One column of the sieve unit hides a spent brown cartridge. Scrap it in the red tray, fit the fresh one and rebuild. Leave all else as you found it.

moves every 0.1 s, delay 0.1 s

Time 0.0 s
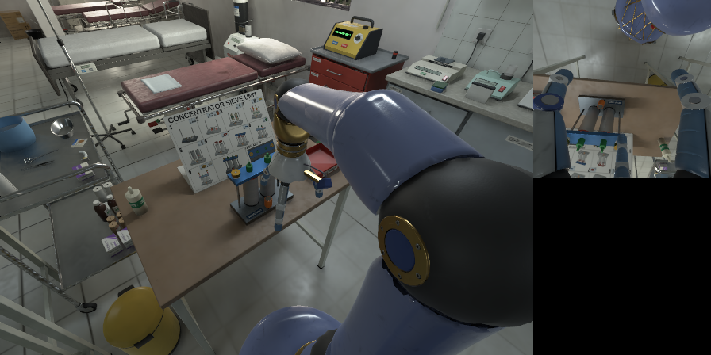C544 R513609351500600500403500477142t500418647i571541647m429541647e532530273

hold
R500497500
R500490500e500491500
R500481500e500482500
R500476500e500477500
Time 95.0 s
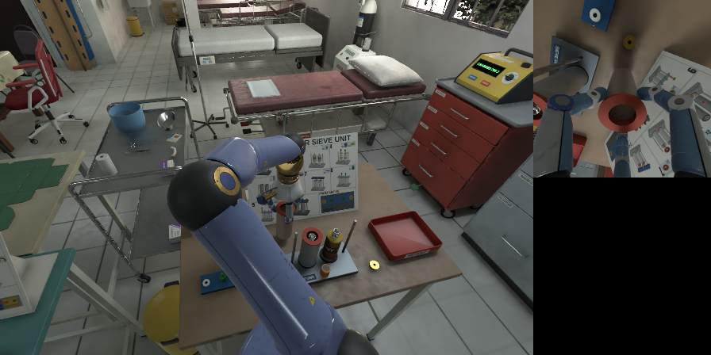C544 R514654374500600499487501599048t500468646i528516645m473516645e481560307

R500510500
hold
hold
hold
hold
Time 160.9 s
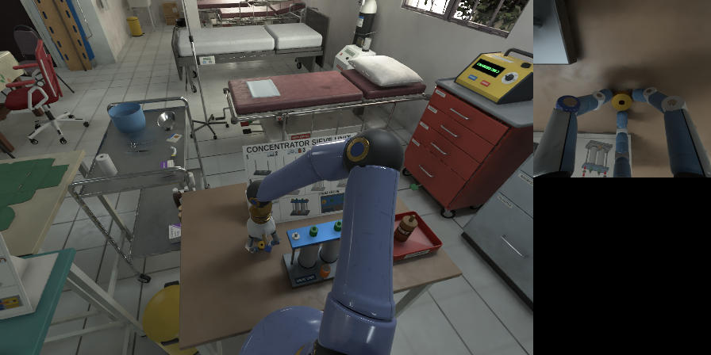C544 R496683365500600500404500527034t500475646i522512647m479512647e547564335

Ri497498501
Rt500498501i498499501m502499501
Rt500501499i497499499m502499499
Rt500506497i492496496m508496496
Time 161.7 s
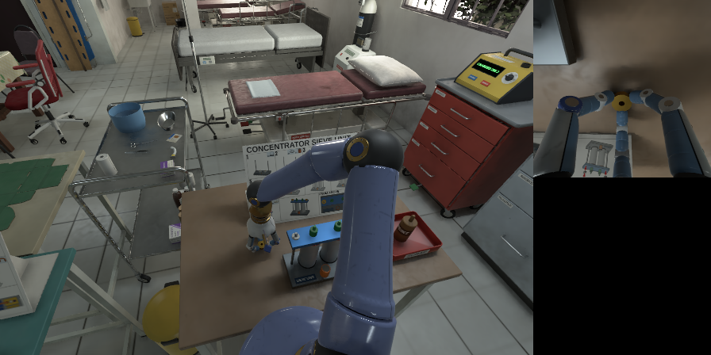C544 R496683365500600500404500528025t500479646i518510646m483510646e547564334

R500475499t500507497
R500463499e508483483
R501455500t500508497i490494495m510495496e510480479
R502451499t500509496i489493494m511494495e508479476
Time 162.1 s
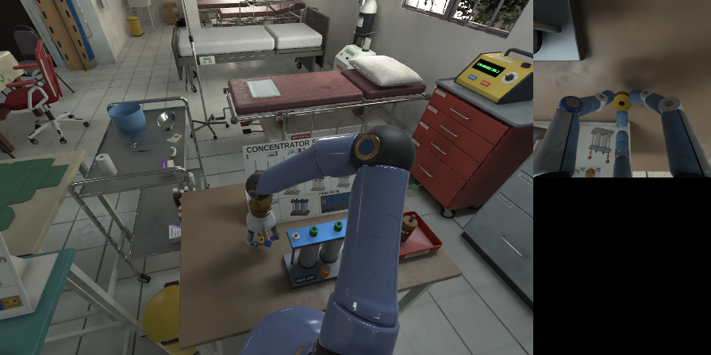C544 R496671365500600500404500528024t500479646i518510646m483510645e550557327

R504450497t500510496i487492494m513493494e508478472
R508451493500499500500e509478470
R512456491499487500500i487493494
R515464490499468500500
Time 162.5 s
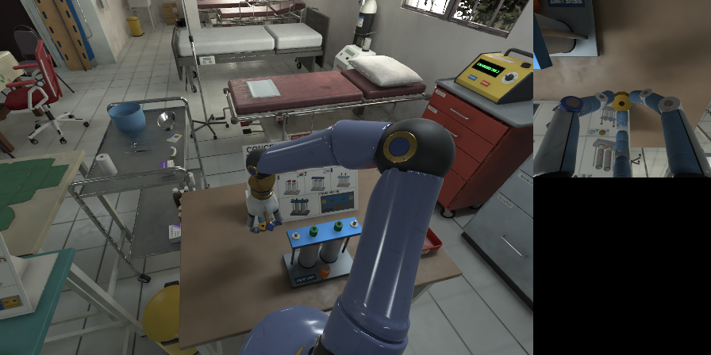C544 R499650363500600501403500526024t500479646i517510646m484510646e554548315

R516471489499455500500
R519475486499451500500e531504484
R521477484499450500500e536509486
R523479483499449500500e538513486
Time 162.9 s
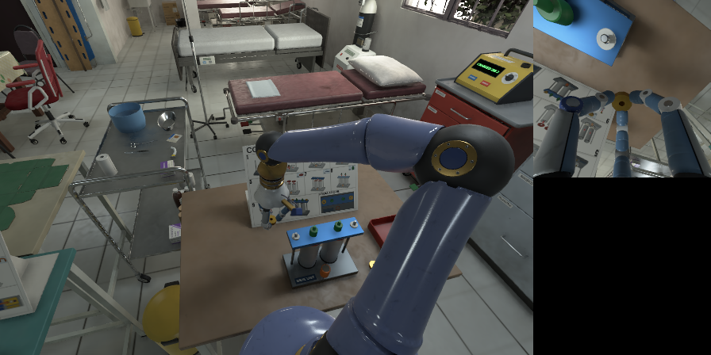C544 R506638358499600500407500463024t500479646i517510646m484510646e567548307

R524479483499449499500e538517487
R525479482499449499500
R524485483499454500500
R520497486499461500500
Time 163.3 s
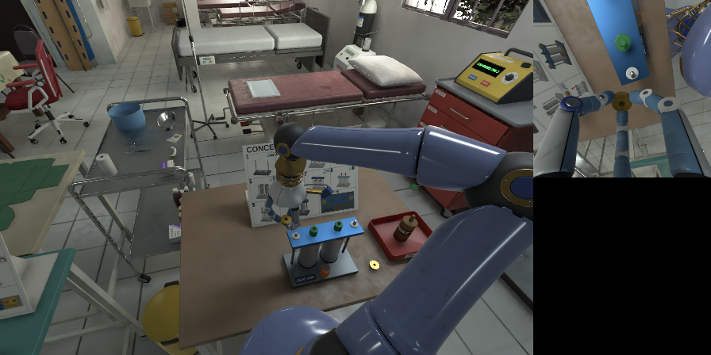C544 R516629351500600501455500410024t500479646i517510646m484510646e583556301

R513507491499473499500
R505514496499487499500
R501513499
hold
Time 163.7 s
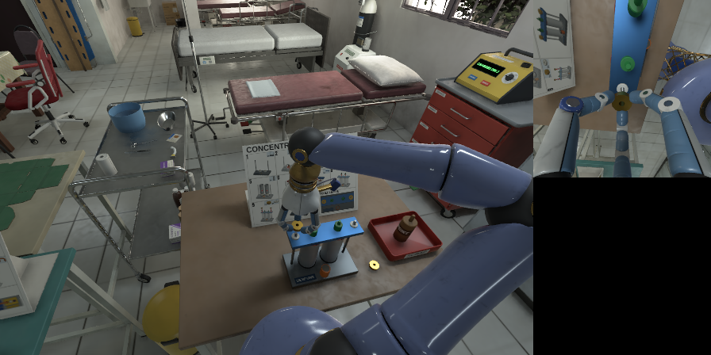C544 R521632347500600500486500401024t500479646i517510646m484510646e588561302

R500501500
hold
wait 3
R500500499
R499501499
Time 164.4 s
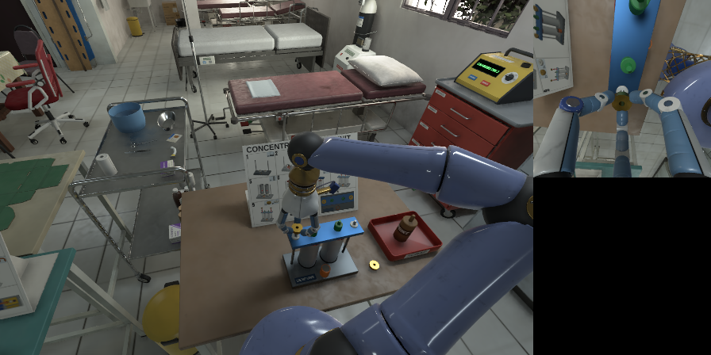C544 R521633347500600500486500401024t500479646i517510646m484510646e588561302

R499502499
R500503500
R500503500
R500504500
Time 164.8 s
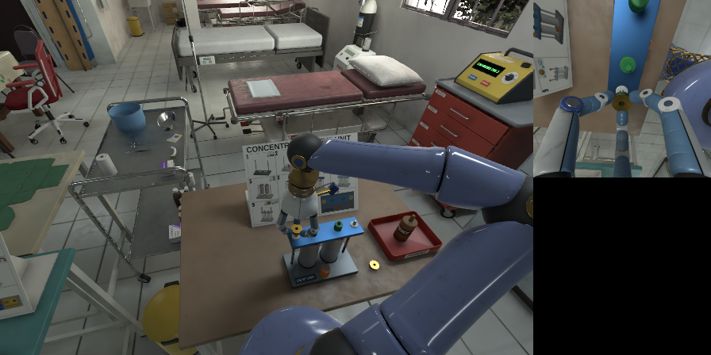C544 R521634347500600500486500401024t500479646i517510646m484510646e588561302

R500504500
R500503500
R500503500
R500503500
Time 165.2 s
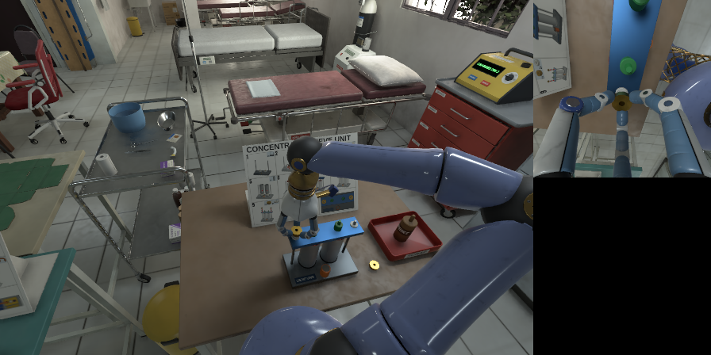C544 R521636347500600500486500401024t500479646i517510646m484510646e588562303

R500503500
R500502500
R500502500
R500503500
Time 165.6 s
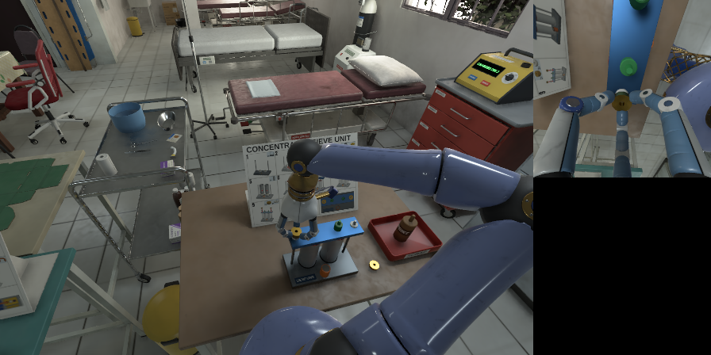C544 R521637347500600500486500401024t500479646i517510646m484510646e588562303

R500503500
R500500500
hold
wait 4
R500500500500504500500
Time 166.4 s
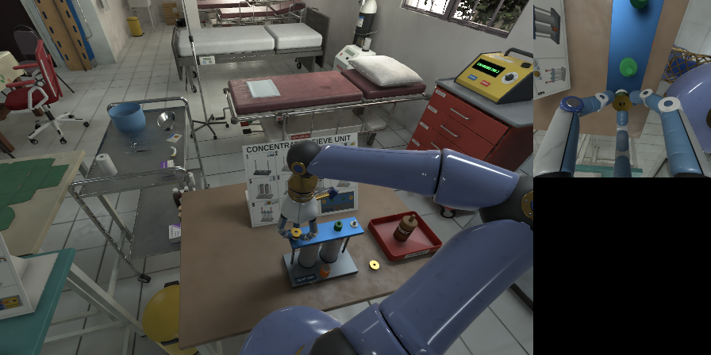C544 R521638347500600500486500401024t500480646i517511646m484510646e588562303

R500500500500525500500
R500500500500547500500
R500500500501558500500
R501500500501560500500
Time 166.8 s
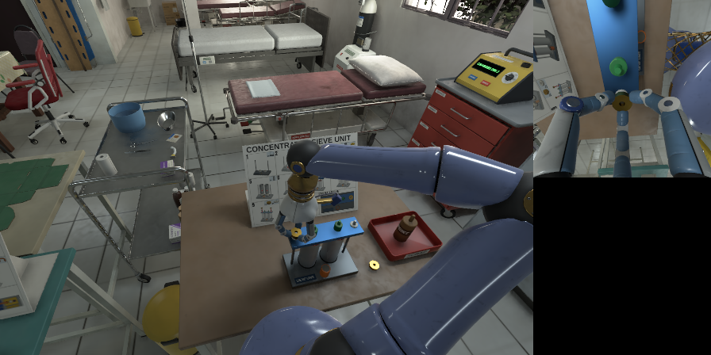C544 R520638347500600500444500417024t500480646i518510646m484510646e582553298

R501500500500561500500
R500500500500560500500
R500500500500560500500
R500500499500560500500t500510495i486494493
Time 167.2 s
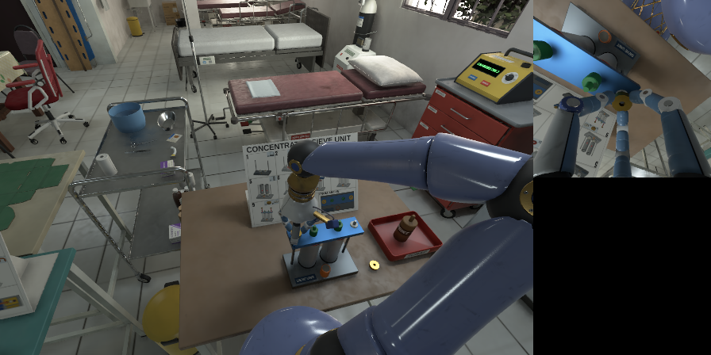C544 R521638347500600500400500491024t500480646i518510646m484510646e568542290

R500500499500560500500
R500500499500560500500
R500500499500560500500
R500500500500560500500
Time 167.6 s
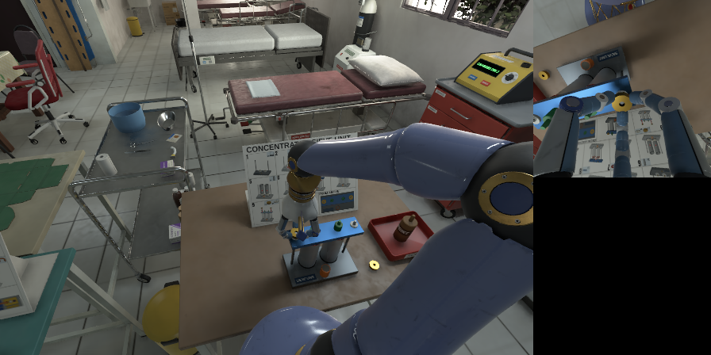C544 R521638347500600500430500572024t500480645i517511646m483510646e550534283

R500500500500560499500
R499500500501559499500e469495493
R499500500501560500500
R500500500500560500500
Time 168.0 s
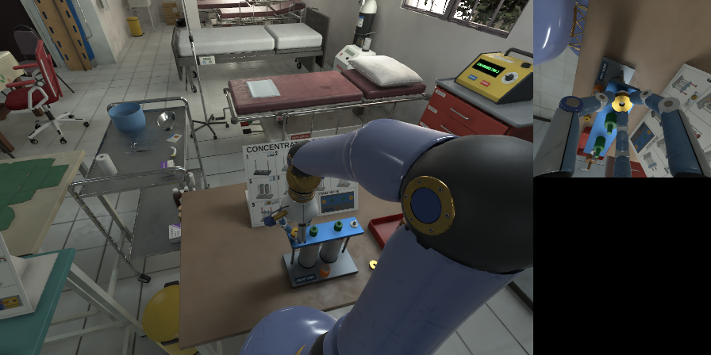C544 R521638347500600500511500599024t500480645i516511645m483510646e537531280

R500500500500560500500
R500500500500560500500
R499499500500560500500
R499500500500556500500t500507497i491495496m511495495
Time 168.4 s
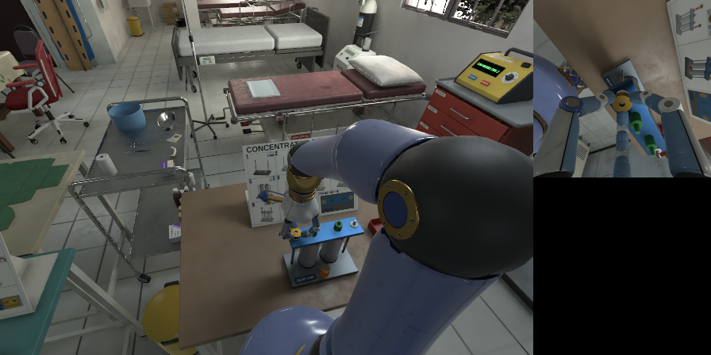C544 R521638347500600500584500554024t500480645i517511646m483511646e534531280

R499500500501534499500t500502499i497498498m504498498
Rt500499500i501500500m499500500
R500500500500500500500t500498500
R500499500500494501500t500498500i501501500m498500500
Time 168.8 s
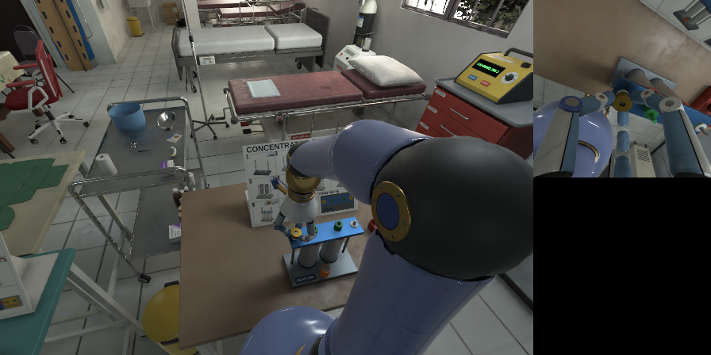C544 R521638347501600500599499515027t500479645i518512646m482512646e533531280

R500496500500474501500t500497500i501501500m498500500
R500492500500452500500t500498500i501501500
R500488500500441500500t500499500
R500487500499439500500i501500500m498501500
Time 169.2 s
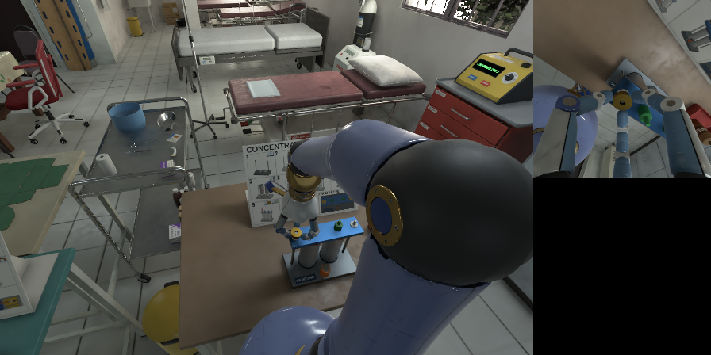C544 R521636347500600501581500559031t500476645i519513646m480512646e530531277

R500492500500440500500t500499501i502500500
R500497500500440500500t500498501i503500500m498501500
R500500500500439500500
R501500500499440500500
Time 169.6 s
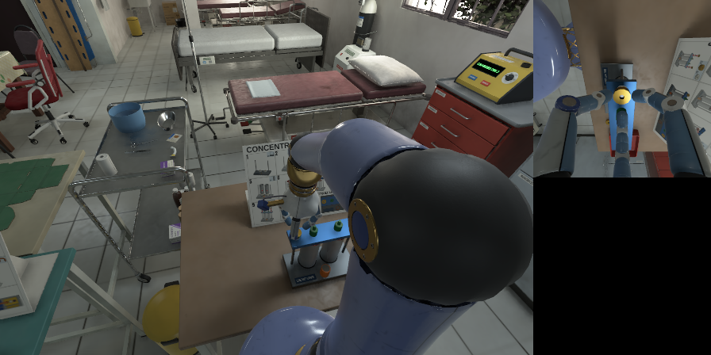C544 R521633347500600501505499600035t500475646i522513646m478513646e528531276

R500500500499440500500m499500500
R500500500500439500500
R500500500500439500500t500499500
R500499500500440500500
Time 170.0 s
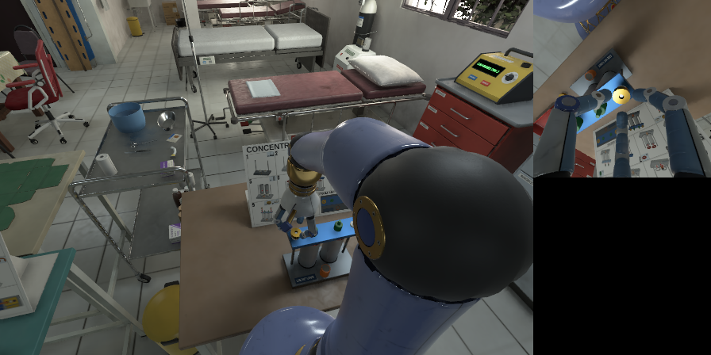C544 R521633347500600500426500567036t500474646i523513646m477513646e529531276

R500499500500441500500
R500500499500440500500
R500500500500439500500
R500501500500440500500
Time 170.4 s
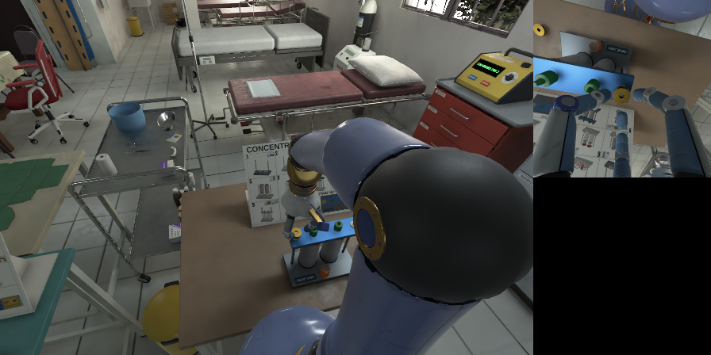C544 R521633347500600500401500485037t500473646i523513646m477513646e529531276

R500506500500440500500
R500511500500440500500
R501511500500440500500
R500509500500444500500t500502500i499500500m502499500e509501507
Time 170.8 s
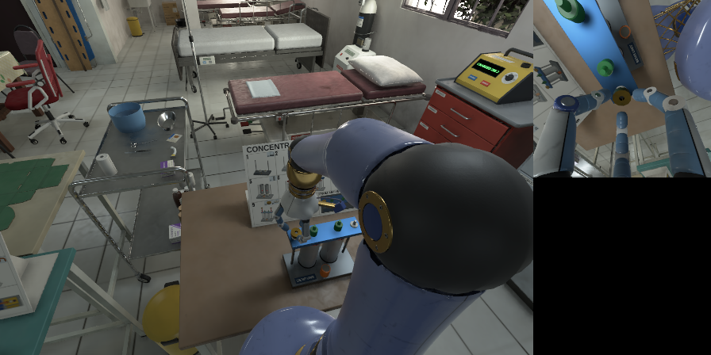C544 R521636347500600500449500414037t500473646i523513646m477513646e531531279

R500505499500465500500t500504500i497498500m504498500
Rm504498500
R499500500500500500500t500504500i497498500m504498500
R500500500500507500500t500504500i497498500m503498500
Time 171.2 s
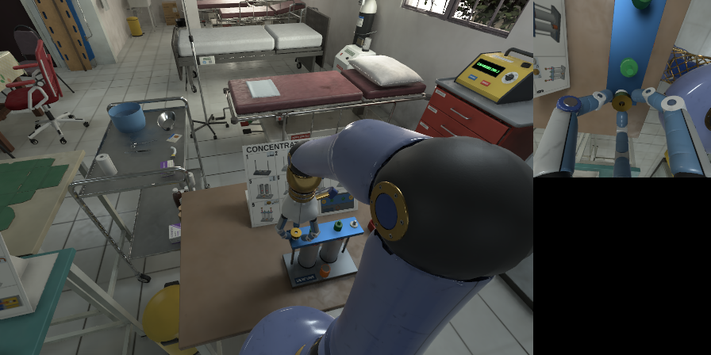C544 R521638347500600500488500401030t500477646i520511646m481511647e533531280

R500500500500526500500t500499500i500501500m501500500
R500500500500547500500t500503498i496498498m505497497
R500500500500558500500t500506497i492496496m509495495
R500500500500561500500t500510496i488493494m512493494
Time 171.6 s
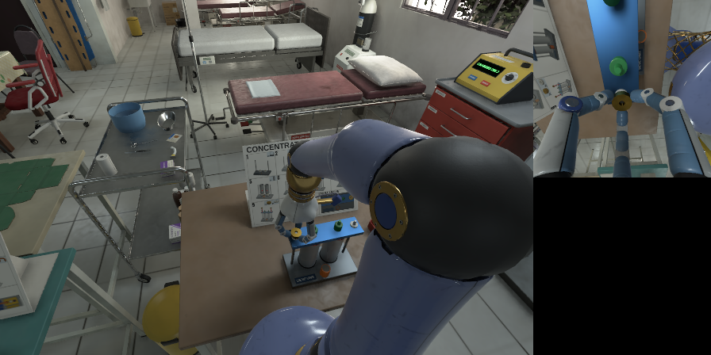C544 R521638347500600500444500417027t500478646i519511646m483511646e533531280

R500500500500561499500t500510496i487493494m512492494
R500499500500560499500t500510496m512491494
R500499500500560500500
R501500500500561500500
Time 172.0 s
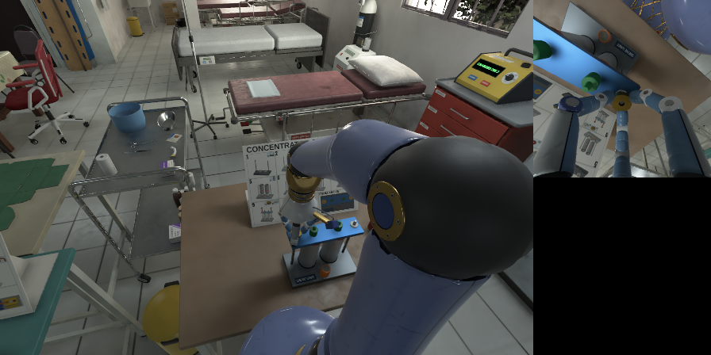C544 R521638347500600500400500491025t500479646i518510645m483510646e532531280

R500500499500560500500
R500499499500560500500
R500499499500560500500
R500500500500561500500
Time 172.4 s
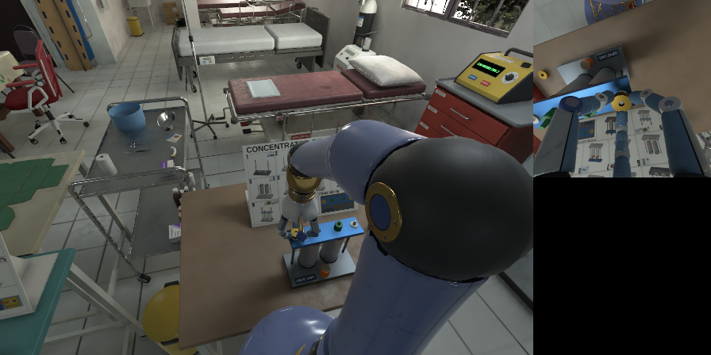C544 R521638347500600500430500571024t500479646i517510645m483510646e532531279

R500500499500561500500
R500499499500560500500
R499499499500560500500t500510496i489492495m514492493
R499500500500560500500
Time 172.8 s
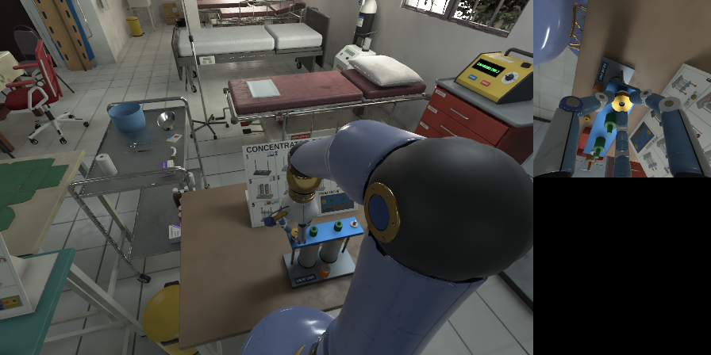C544 R521638347500600500511500599024t500479646i517510645m483510646e532531279

R499500500500560500500
R499499500500561500500
R499500500500560500500
R499500500500556500500t500507497i491494496m510493495
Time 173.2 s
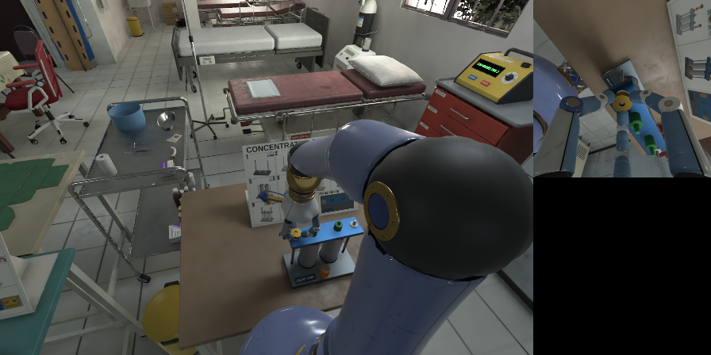C544 R521638347500600500584500554024t500480646i518510646m483511646e532531280

R499499500500535500500t500502499i497498499m503498499
Rt500499500i500501500m499500500
R499500500501500500500t500499500i501501500m499500500
R500500500500497500500t500498500i501500500m498500500
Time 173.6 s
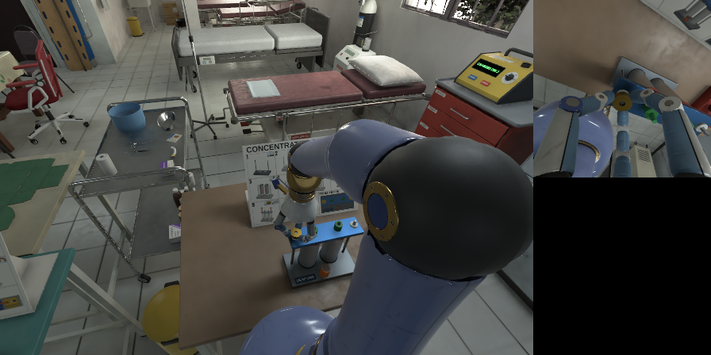C544 R521638347500600500599500515028t500479646i519511646m482512647e531531280

R500500500500498500500t500497500i502500500m498500500
Rt500498500i502501499m498501499
hold
Ri501501500m498501500
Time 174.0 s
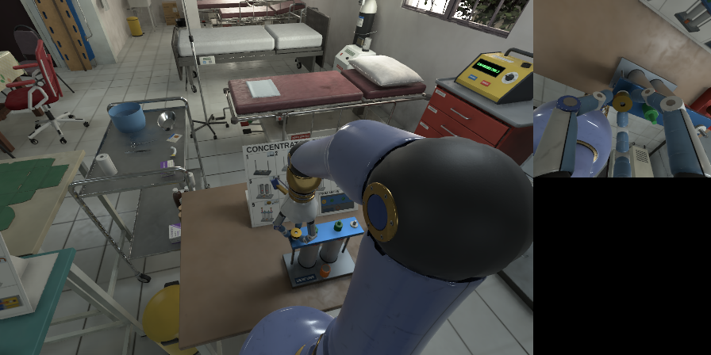C544 R521638347500600500599500517032t500476646i521512646m480513646e532531280

R500499500500496500500t500499501i501501501
R500496500500475500500t500498501m498500501
R500492500500453500500i501500500
R500489500500442500500i501500500m499500500
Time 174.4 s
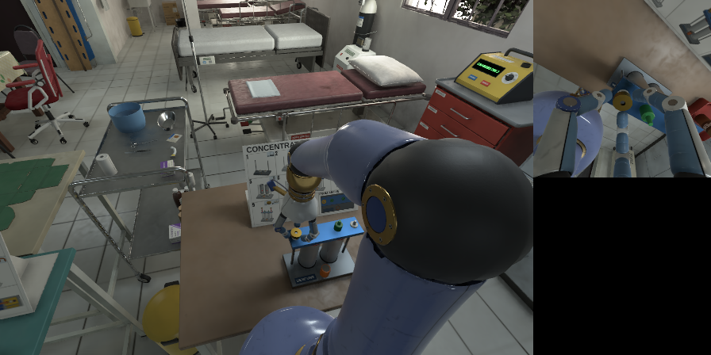C544 R521637347500600500587500550035t500474647i522513646m478513647e531531278

R500488500500440500500t500499500
R500492500500440500500
R500497500499439500500
R500499500499439500500
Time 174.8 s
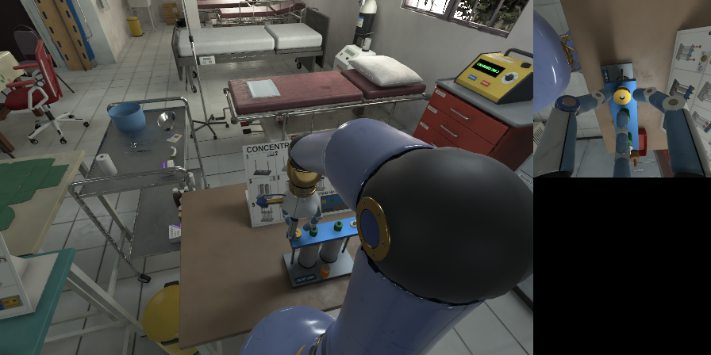C544 R521633347500600500516500599036t500474647i523513646m477513646e529531276

R500500500500440500500
R500500500500441500500
R500500500500440500500
R501500500500440500500
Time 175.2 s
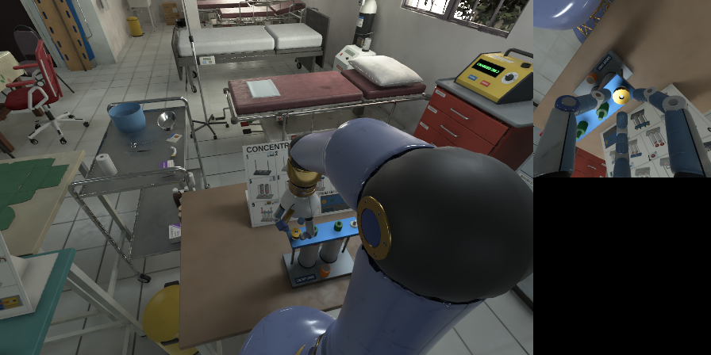C544 R521633347500600500434500575037t500473647i523513646m477513646e530531276

R500500500500439500500
R500500500500439500500
R500500500500440500500
R500500500500440500500
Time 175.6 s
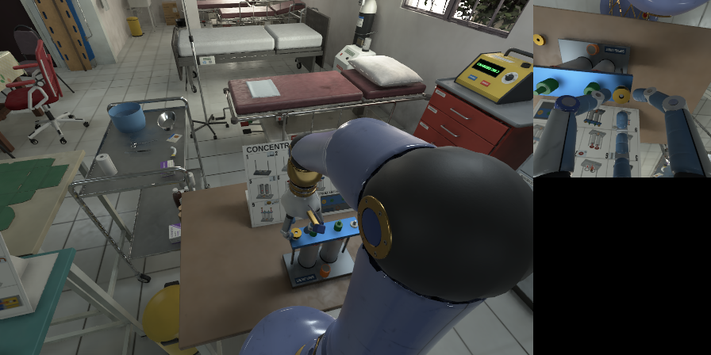C544 R521633347500600500400500496037t500473647i523513646m477513646e530531276

R500500500500440500500
R500505500500440500500
R500511500500440500500
R500512500500439500500
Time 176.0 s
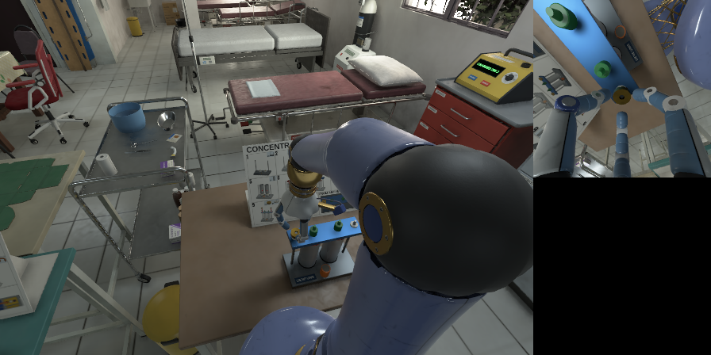C544 R521636347500600500440500420037t500473647i523513646m477513646e531531278

R500509500500444500500t500503500i498499500m502499500
R500505499500465500500t500505500i496498500m504498500
Rt500505500
R500500500500500500500t500505500i496498500m504498500
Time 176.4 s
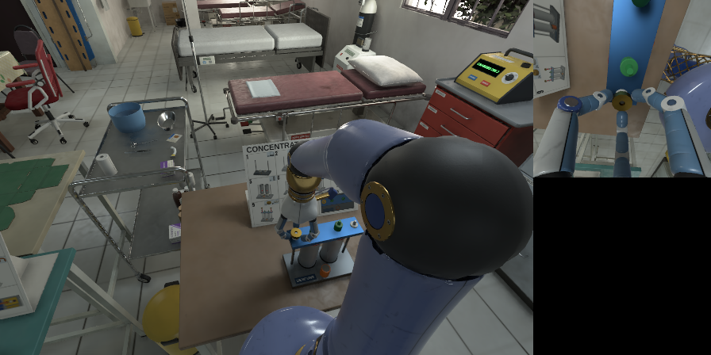C544 R521638347500600499489499401029t500478647i520511646m480511646e531531280

R500500500500507500500t500501500i499500500m501500500
R500500500500527500500t500505498i495497498m505497498
R500500500501548500500t500509496i490494495m509494495
R500500500500558499500t500511495i487493494m512493494
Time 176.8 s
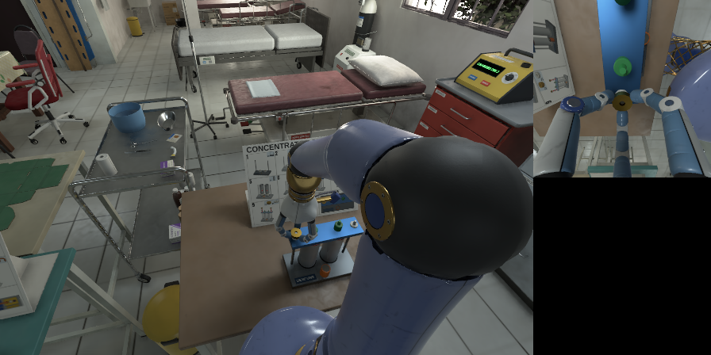C544 R521638347500600500453500412025t500479647i519510646m483510646e531531280

R500499500500560500500t500511495i486493493m512493494
R500499500500560500500
R500499499500561500500
R500499499500561500500
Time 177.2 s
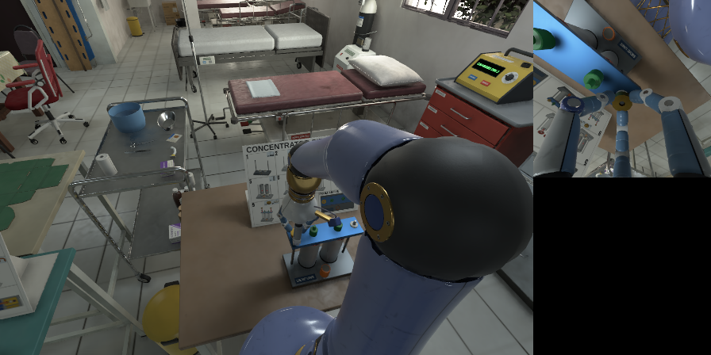C544 R521638347500600500402500480024t500480646i518510646m484510645e531531280

R500499499500560500500
R500499499500560500500
R500499500500560500500
R499499500500561500500
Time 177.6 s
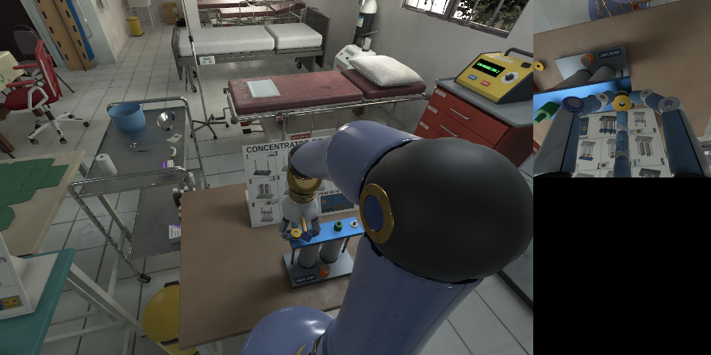C544 R521639347500600501422500563024t500480646i518510646m483510646e531531279

R499499499500561500500
R499499499500560500500
R499499500500560500500
R499499500500561500500
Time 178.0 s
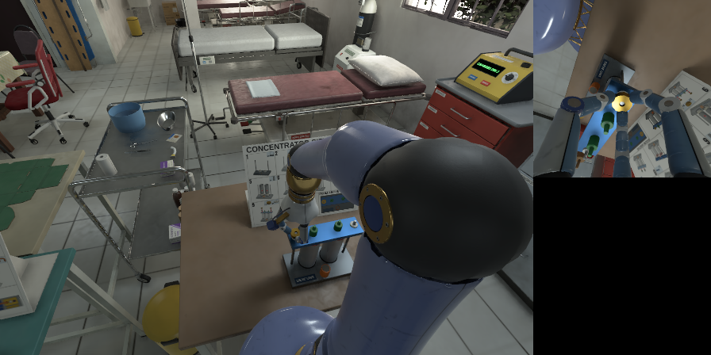C544 R521639347500600500500500600024t500480646i517510646m483510646e531531280

R499499500500560500500
R499499500500560500500
R499499500501561500500
R499499500501561500500
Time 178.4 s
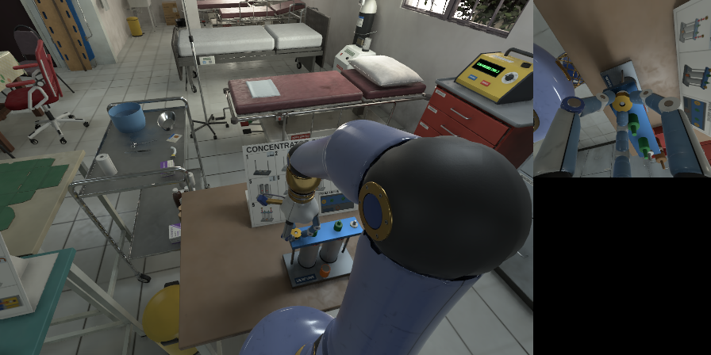C544 R521639347501600500578500562024t500480646i517511646m483510646e531531280

R499499500500555500500t500508496i491494495m510494495
R500499500500534500500t500502499i497498499m503498499
Rt500499500i499500500m499500500
Rt500499500i500501500m499500500
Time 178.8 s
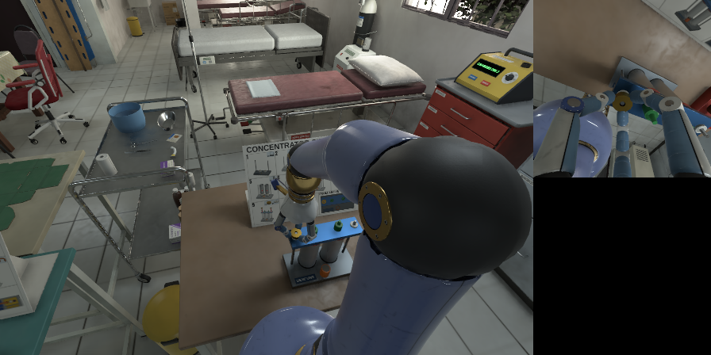C544 R521639347501600500599500515026t500479646i519511646m482511646e531531280

R500499501500494500500t500498500i501501500m498500500
R500496500500473500500t500498500i502501500m498501500
R500492500500452501500t500497500m497501500
R500489500500442501500
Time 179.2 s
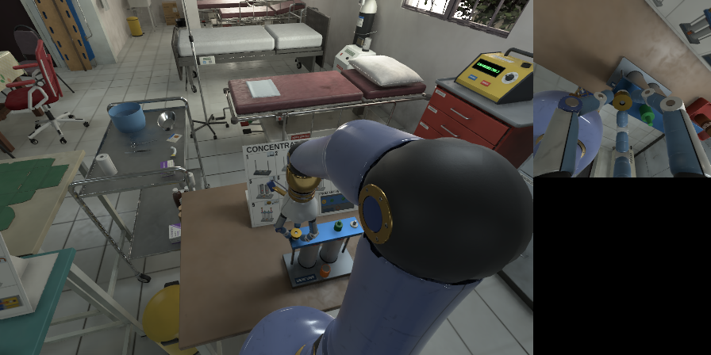C544 R521637347500600500587500550031t500477646i520512646m480512646e531531279

R500488500500440500500t500498500i501501500m498501500
R500492500500440500500t500498500i502501500
R500497500500440500500m499501500
R500500500499440500500
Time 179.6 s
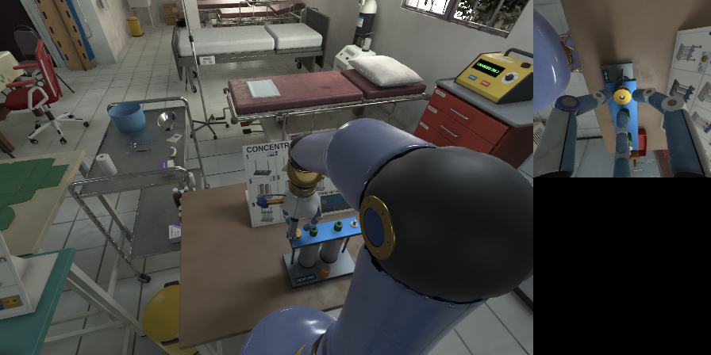C544 R521633347500600501517499599036t500474646i522513646m478513646e530531276

R500500500499439500500
R500500500500439500500
R500500500500440500500
R500500500500440500500
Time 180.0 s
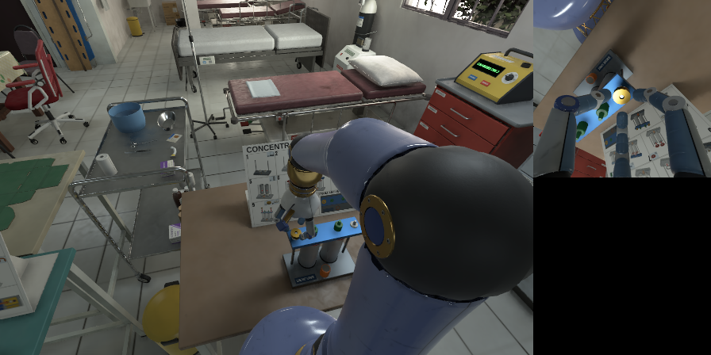C544 R521634347500600500434500575037t500474646i523513646m477513646e530531277

R500499500500440500500
R500499500500439500500
R500500500500440500500
R500500500500440500500
